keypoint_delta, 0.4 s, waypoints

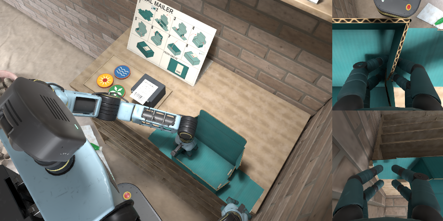R 254 1120 175, 33 87 37, -75 0 66, 16, tips 19 -16 130, 19 16 130, -19 16 130, -19 -16 130. L 71 1175 438, 1 100 0, -76 1 65, 0, tips 18 9 128, 19 -4 128, -19 -6 128, -19 6 128. Base. Camera 1989, -1 88 47, 100 1 0

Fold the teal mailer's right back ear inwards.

R502499503504502493490502504t500495501i500506502m500506502r500494502 L499510502498500499498500499t500481490i500527481m500530480r500470480 B500500500
